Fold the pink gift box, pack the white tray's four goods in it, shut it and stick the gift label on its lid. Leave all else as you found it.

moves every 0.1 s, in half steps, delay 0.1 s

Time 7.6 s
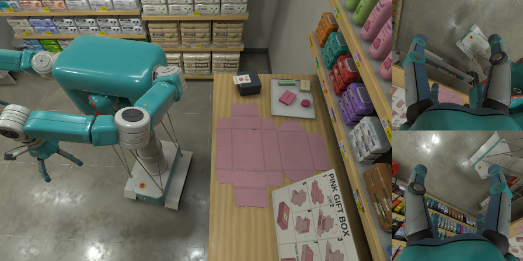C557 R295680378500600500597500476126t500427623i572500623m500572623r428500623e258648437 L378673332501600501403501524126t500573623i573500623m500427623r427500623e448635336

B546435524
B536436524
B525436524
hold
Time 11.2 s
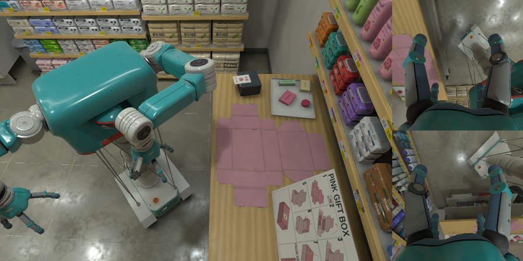C557 R375680294500600500576500565126t500427623i572500623m500572623r428500623e305648297 L461673334500600501424501435126t500573623i573500623m500427623r427500623e499635393

B504534569
B504537566
B504539566
B504541562
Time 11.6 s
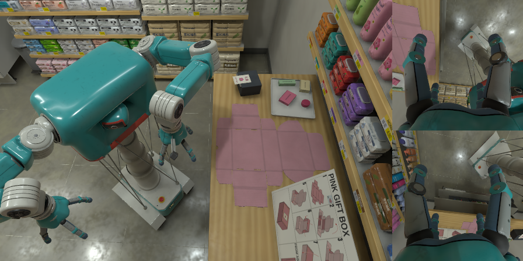C557 R407680289500600500557500582126t500427623i572500623m500572623r428500623e339648274 L480673350500600501443501418126t500573623i573500623m500427623r427500623e501635417

B503544556
B502546553
R500498502 B502549550
B502551546
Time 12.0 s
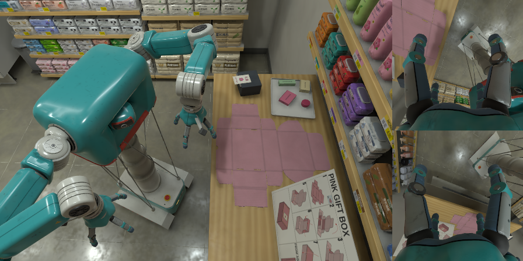C557 R435680291500600500537500593126t500427623i572500623m500572623r428500623e373648261 L493673367500600501463501407126t500573623i573500623m500427623r427500623e499635437

B501554543
B500556539
B500558533
R498498500 B500560529
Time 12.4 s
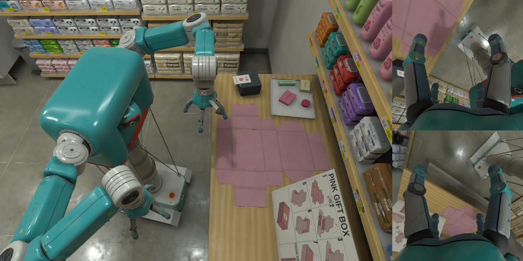C557 R458680297500600500519500598126t500427623i572500623m500572623r428500623e402648257 L501673382499600501481501402126t500573623i573500623m500427623r427500623e494635452

B499562524
B498563519
B498565513
B497567508
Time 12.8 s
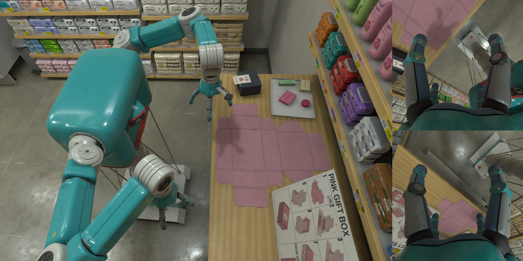C557 R474680304500600500507500600126t500427623i572500623m500572623r428500623e423648256 L506673393499600501493501400126t500573623i573500623m500427623r427500623e490635462

R498498500 B497568502
B496568508
B496567514
B496567517
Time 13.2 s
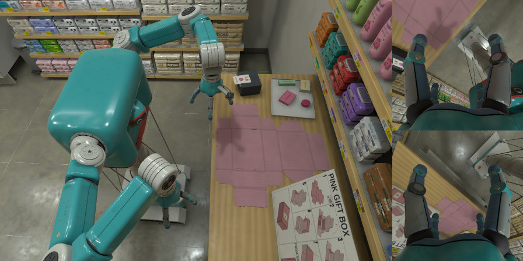C557 R473680303500600500507500600126t500427623i572500623m500572623r428500623e422648256 L505673393499600501492501400126t500573623i573500623m500427623r427500623e490635462

hold
hold
hold
hold
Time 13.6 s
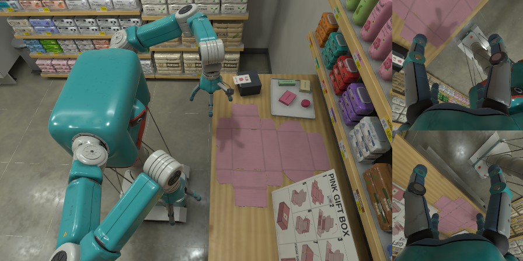C557 R476680306500600500504500600126t500427623i572500623m500572623r428500623e427648257 L506673396499600501496501400126t500573623i573500623m500427623r427500623e487635464

hold
R494496499
hold
hold
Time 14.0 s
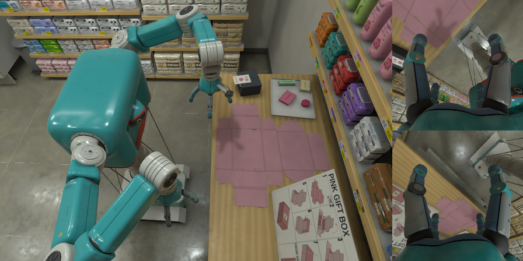C557 R473680304500600500506500600126t500427623i572500623m500572623r428500623e423648257 L505672394499600501494501400126t500573623i573500623m500427623r427500623e488635463

hold
B500500499
hold
R496498500500500496500 L494494499
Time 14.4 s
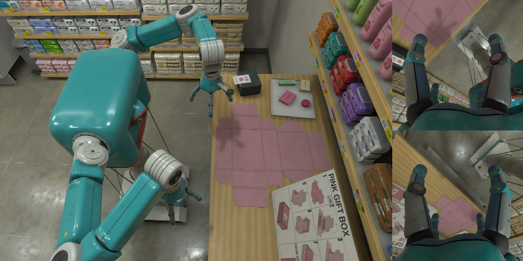C557 R476680306500600500504500600126t500427623i572500623m500572623r428500623e426648257 L505673396499600501496501400126t500573623i573500623m500427623r427500623e487635465

R506500497499502494500 L497498494500502500500
R514504498499502492500
R522506501500502488500
R532506502500502484500 L496496503
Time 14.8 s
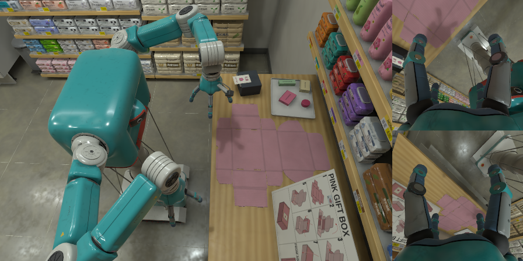C557 R478681304507600499506500600126t500427623i572500623m500572623r428500623e424648257 L505673394499600501494501400126t500573623i573500623m500427623r427500623e488635463

R540508503501500480500
R548508502499500478500 L500498504
R552506503497500473500 L500498502
R554504503498498471500
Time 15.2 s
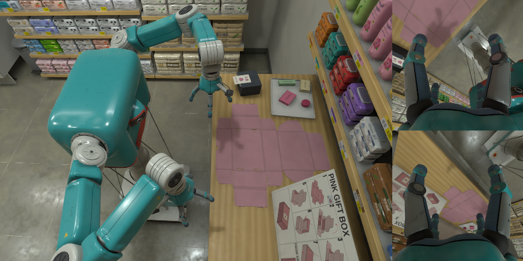C557 R489683305524597499506500600126t500427623i572500623m500572623r428500623e427650257 L505673395499600501494501400126t500573623i573500623m500427623r427500623e488635463

R558502501498496468500
R564500500497496463500
R566496502497494461500
R568490507495492459500e504510499
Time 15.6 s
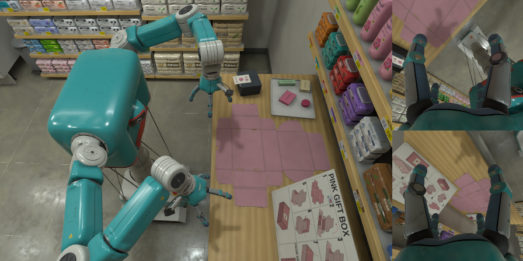C557 R504683305548587498502501600126t500427623i572500623m500572623r428500623e428654256 L505673395499600501494501400126t500573623i573500623m500427623r427500623e488635463

R567484510493490457500e508508501
R567478514494486455500
R564474518494482453500
R558470521490478452500
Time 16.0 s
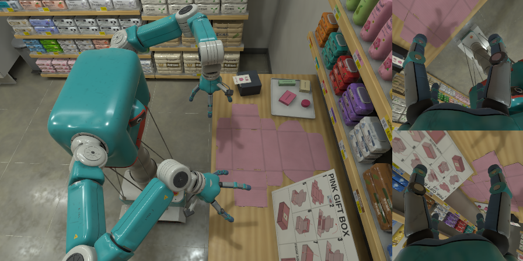C557 R520679308575566501493507600126t500427623i572500623m500572623r428500623e430657257 L505673395499600501494501400126t500573623i573500623m500427623r427500623e488635463

R551466529488476450500
R544460538488474450500e508518501
R534458547484470450500e508516501
R523456555482464447500e506520501
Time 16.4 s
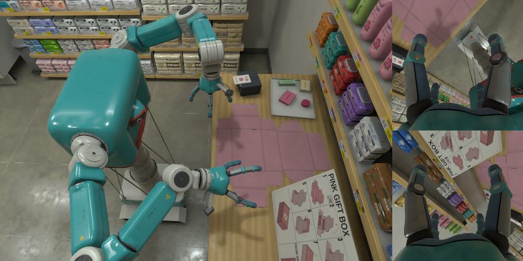C557 R530670317593535513478523595126t500427623i572500623m500572623r428500623e432661257 L505673395499600501494501400126t500573623i573500623m500427623r427500623e488635463

R510454562480460447500e506526501
R499450570476458447500e510528501
R488450577473456444500e514526504 Le500500500
R476454582469454442500e513526506 Le500500500
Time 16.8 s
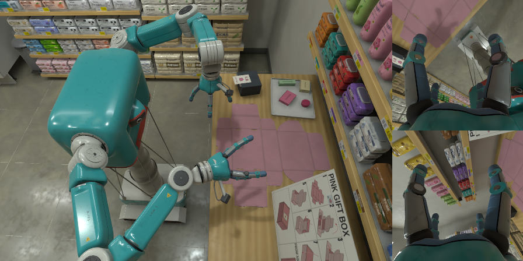C557 R531660333591502541464551578126t500427623i572500623m500572623r428500623e434666257 L505673395499600501494501400126t500573623i573500623m500427623r427500623e488635463

R463462584463452441500e517526508
R451478585459452442500e517528508
R443496582457452444500e519528510
R440514573452454446500
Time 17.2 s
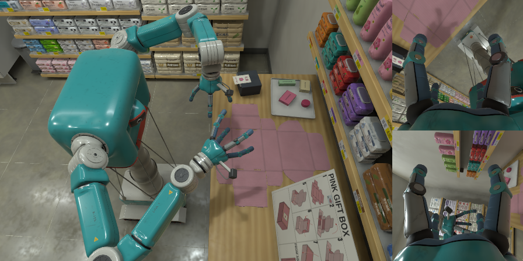C557 R520655352566484573471585545126t500427623i572500623m500572623r428500623e438671259 L505672395499600501494501400126t500573623i573500623m500427623r427500623e488635463

R441536565446458447500
R447548556446462447500
R454556547444466445500e520530515
R465562538443470442500e522534517
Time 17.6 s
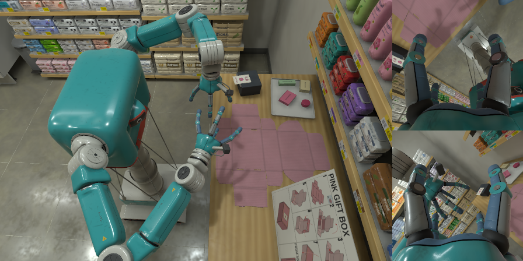C557 R508666365537498593503600500126t500427623i572500623m500572623r428500623e442678261 L505673395499600501494501400126t500573623i573500623m500427623r427500623e488635463

R476564529445474443500e524532519
R489566521445478443500e524530519
R500566512447480443500e524528521
R511564505446482445500e525526523
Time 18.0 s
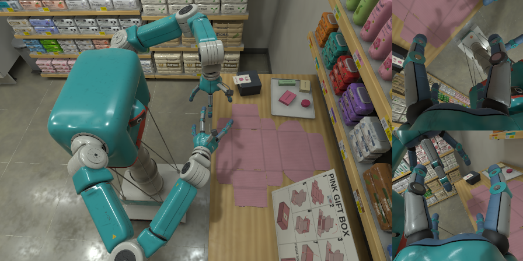C557 R506682370525525593548581465126t500427623i572500623m500572623r428500623e447685266 L505673395499600501494501400126t500573623i573500623m500427623r427500623e488635463

R518562498448486449500e521528523
R525558491449490453500e519528523
R532554484451492456500e517524522
R535548480451494460500e517522522
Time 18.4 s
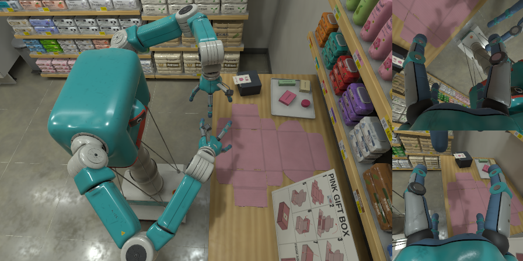C557 R512696368531550581575540447126t500427623i572500623m500572623r428500623e452691271 L505673395499600501494501400126t500573623i573500623m500427623r427500623e488635463

R537542476454496466500e517522522
R537536474458498468500e515520522
R536530472459500473500e514518520
R534524472461502477500e514514520
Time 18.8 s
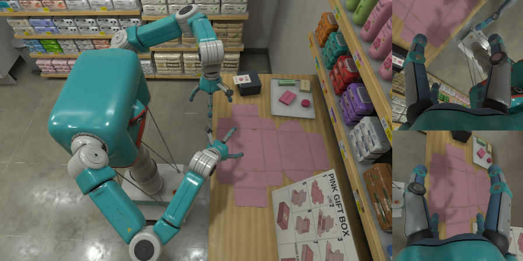C557 R521706362543565562581502442126t500427623i572500623m500572623r428500623e455695275 L505673395499600501494501400126t500573623i573500623m500427623r427500623e488635463

R532518472464502479500e512516520
R530514471468502482500e508516517
R526512473472504484500e508514517
R521508474473504487500e506512515
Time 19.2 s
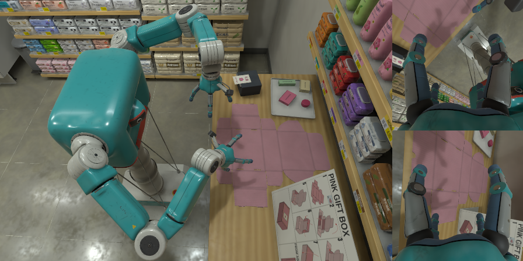C557 R528710355554572544579476443126t500427623i572500623m500572623r428500623e457699279 L505673395499600501494501400126t500573623i573500623m500427623r427500623e488635463

R517506478477504489500e506510513
R514502482481504492500e505508509
R510500485485504494500e505506509
R507500489488504497500e503506506
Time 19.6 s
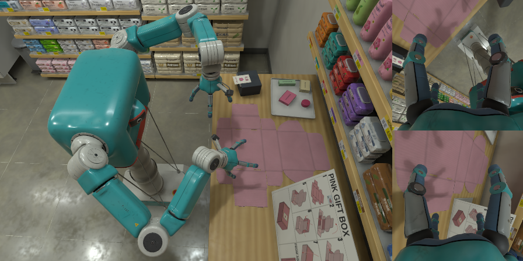C557 R532711350559574531575463446126t500427623i572500623m500572623r428500623e458700282 L505673395499600501494501400126t500573623i573500623m500427623r427500623e488635463

R505500491492502497500e501504504
Re500502502
hold
hold
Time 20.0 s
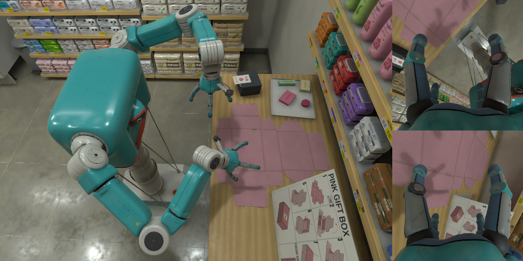C557 R533712349561574528574460446126t500427623i572500623m500572623r428500623e459701282 L505673395499600501494501400126t500573623i573500623m500427623r427500623e488635463

hold
hold
hold
R496494500
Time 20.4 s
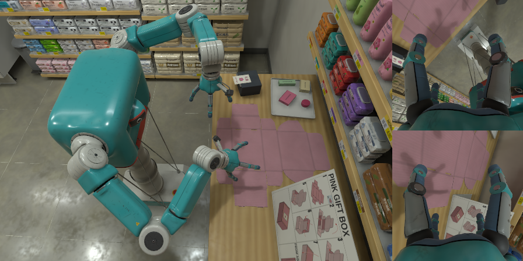C557 R533712349561574528574460446126t500427623i572500623m500572623r428500623e459701282 L505673395499600501494501400126t500573623i573500623m500427623r427500623e488635463

hold
hold
R498496502
hold
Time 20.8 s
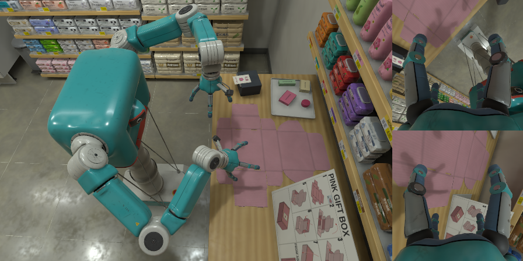C557 R532711349561574528574460446126t500427623i572500623m500572623r428500623e459701282 L505673395499600501494501400126t500573623i573500623m500427623r427500623e488635463

R502498500t500504500i496500500m500496500r504500500 L501504504500500498500t500496500i496500500m500504500r504500500
R526500501t500512500i488500500m500488500r512500500 L523532527499508492500t500488500i488500500m500512500r512500500
R550502504 L548564552496516483500t500488500i488500500m500512500r512500500
R560506506t500510499i490500499m500490499r510500499 L564576567496520481500t500490500i489500500m500511500r511500500
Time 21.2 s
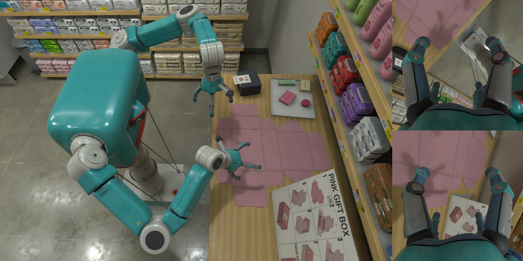C557 R538712349560574528574460446112t500437624i563500624m500563624r437500624e461700285 L511680400506600499488500401112t500563623i563500624m500437624r437500624e489639470

R560508504t500507499i490500499m500490499r510500499 L566574565499520480500t500493500i489500500m500511500r511500500
R554512501t500506500i489500500m500489500r511500500 L565570561499520478500t500495500i489500500m500511500r511500500
R551516498500502498500t500505500i489500500m500489500r511500500 L569568561499522478500t500495500i489500500m500511500r511500500
R548518500t500505500i494500500m500494500r506500500 L575566562501524478500t500495500i496500500m500504500r504500500
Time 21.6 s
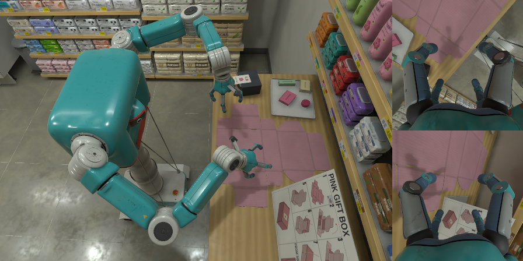C557 R551715349561574528574460446092t500445623i551500623m500551623r449500623e466698290 L527697414521598496473502404092t500555624i551500623m500449623r449500623e490649485

R546520500t500507500i496500500m500496500r504500500e515506528 L577564560501524476500t500493500i496500500m500504500r504500500
R542520499t500500501i495500500m500495500r505500500 L579558558503526474500t500499500i496500500m500504500r504500500
R538522499t500510500i478500497m500478497r522500497 L581556561505526474500t500490500i479500497m500521497r521500497
R534524498t500503500i499500500m500499500r501500500 L585550561505528474500t500497500i499500500m500501500r501500500
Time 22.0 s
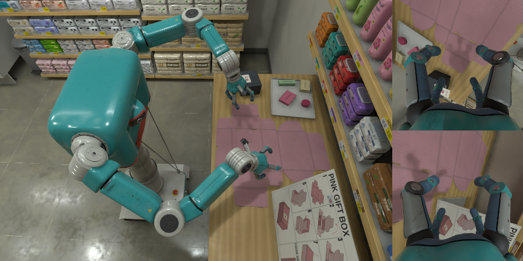C557 R561721349561574528574460446079t500450624i542500623m500542623r458500623e470699296 L545711428537593492455510411079t500550624i543500623m500457623r457500623e489658495

R534526498t500503499i499500500m500499500r501500500 L587546559507530475500t500496499i497500499m500503499r503500499
R533528496t500499500i510500501m500510501r490500501 L593540560511530475500t500501500i509500501m500491501r491500501
R529530496 L597536559513532473500t500501500i506500500m500494500r494500500
R527536491i505500500m500505500r495500500 L594544550518536472500t500501500
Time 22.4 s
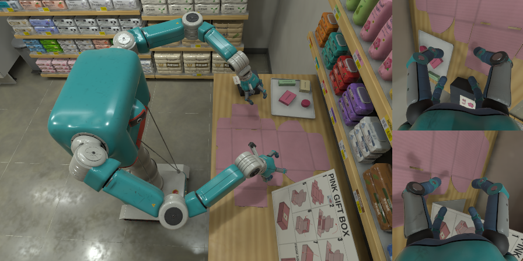C557 R568728349561574528574460446077t500453623i544500623m500544623r456500623e472699301 L567721441551585488439526425077t500546623i544500623m500456623r456500623e488666498

R526542489 L586558541524540471500
R520544488 L569578531526540473500
R511544489 L550590520523534475500
R499546494 L525578509514520484500
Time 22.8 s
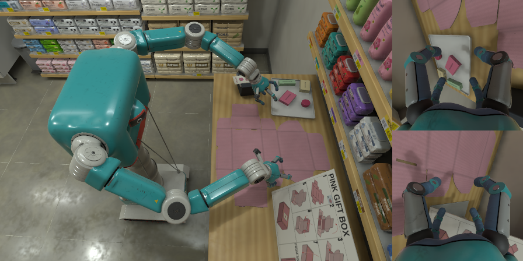C557 R573738346560574528574460446080t500453623i547500623m500547623r453500623e473700305 L583737448564576485429551451080t500547623i546500623m500454623r454500623e489677493

R490542499 L506554501
R490526501 L498528498
R492510499 L498510500
L498502500
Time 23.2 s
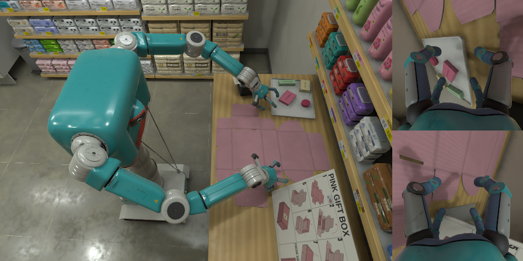C557 R572745346560574528574460446080t500453623i547500623m500547623r453500623e472703305 L584746448565574485429554455080t500547623i546500623m500454623r454500623e489682490

R498496500
hold
hold
hold
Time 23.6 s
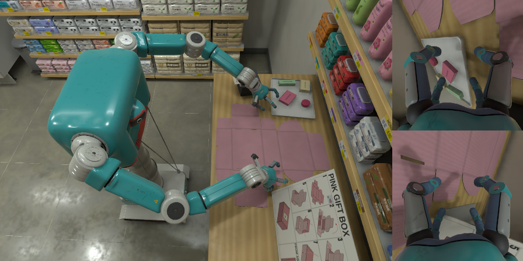C557 R572745346560574528574460446080t500453623i547500623m500547623r453500623e472703305 L584746448565574485429553454080t500547623i546500623m500454623r454500623e489683490

hold
R498496500 L496492500
hold
R498496498
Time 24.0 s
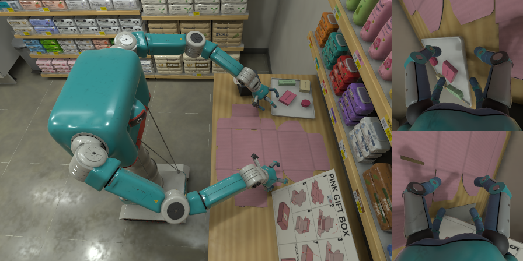C557 R572745346560574528574460446080t500453623i547500623m500547623r453500623e472703305 L584746448565574485429553454080t500547623i546500623m500454623r454500623e489682490

hold
hold
hold
R498504502 L498504500
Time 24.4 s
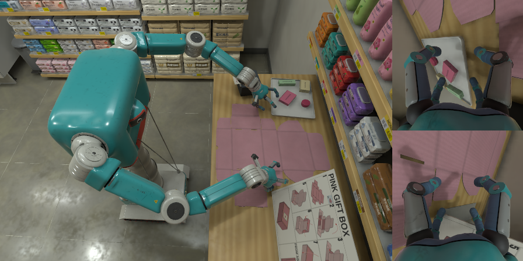C557 R572745346560574528574460446080t500453623i547500623m500547623r453500623e472703305 L584746448565574485429553454080t500547623i546500623m500454623r454500623e489682490

R496512501 L498510500
R496514501 L498510502
R498508500 L498504502
R498504500 L498502500
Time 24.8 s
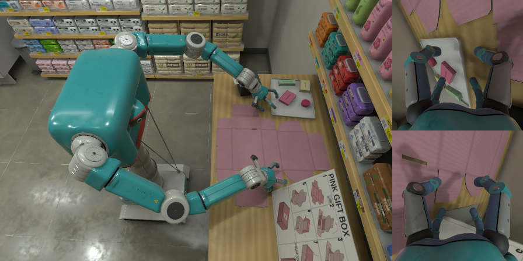C557 R571748346560575528574460446080t500453623i547500623m500547623r453500623e471704306 L584748448565574485429553454080t500547623i546500623m500454623r454500623e489684489

R496504501 L498502500
R498504502 L496502500
R498502502 L496502501
R496502500 L492502501
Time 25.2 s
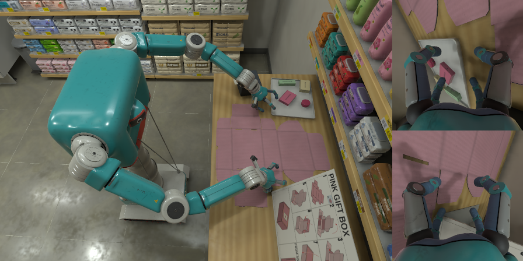C557 R571749346560574528574460446080t500453623i547500623m500547623r453500623e471705306 L584749448565574485429553454080t500547623i546500623m500454623r454500623e489684489

R492504499 L486502500
R486502500 L482504502
R478502501 L478504501
R469504502 L471502502500502500500t500503500
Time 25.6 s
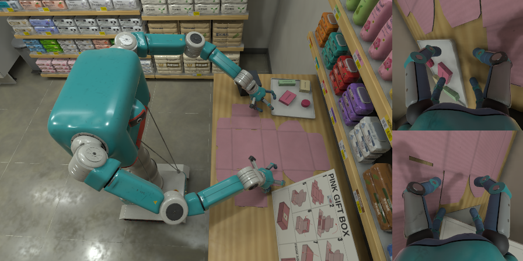C557 R569750346561574528574460447080t500453623i547500623m500547623r455500623e469707304 L580750448565574485429553454076t500543623i546500623m500454623r454500623e488684493

R464504501 L466502502500504500500t500505500
R453502504500500502500 L458502501502506502500
R441502503r495500501 L447502501502510502500t500507500
R435504504500502504500 L437502500502512502500
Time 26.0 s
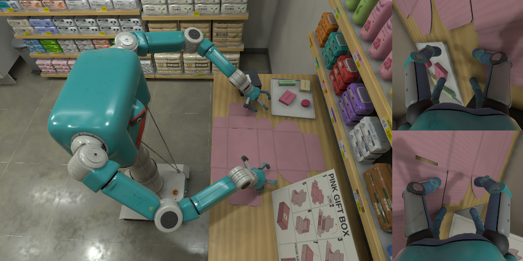C557 R559751347561575528574459447080t500453623i547500623m500547623r457500623e463710297 L572750448564575482426553458076t500543623i546500623m500454623r454500623e485683501

R431504505r493500501 L429504501501514504500t500508501
R431504505500500504500 L429504501501514504500t500508501
R431504503r491500500 L429504501502514502500t500509501
R437504502500500504500r490500500 L434506500502510502500
